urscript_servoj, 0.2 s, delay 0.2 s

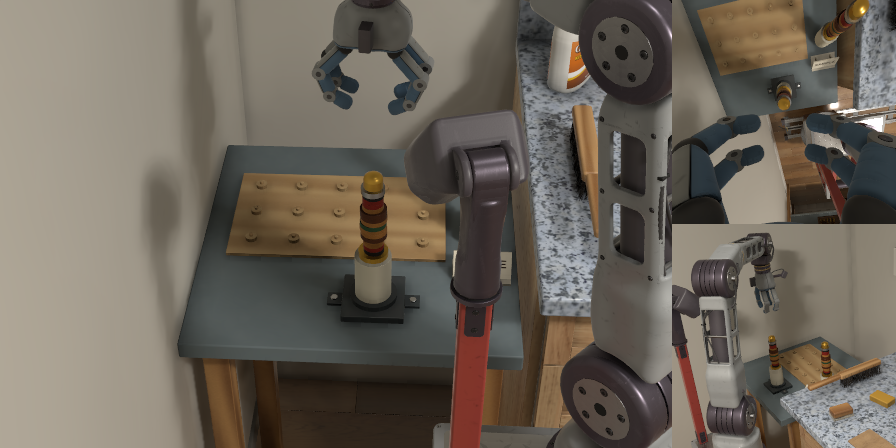R joints -46 2 96 0 82 145, 615 309 337, 1 0 -100, -15 -99 0, 45, tips 19 -30 131, 18 30 131, -18 30 131, -18 -30 131. Torso joints 299. Camera -563 249 1118, 77 7 -64, 8 -100 -2
servoj([-0.7988, 0.0299, 1.6680, -0.0045, 1.4382, 2.5241])
rq_move(165)
set_thumb([0.019, -0.030, 0.131])
set_index([0.018, 0.030, 0.131])
set_middle([-0.018, 0.030, 0.131])
set_ring([-0.018, -0.030, 0.131])
set_torso([0.299])

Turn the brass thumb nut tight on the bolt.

halt
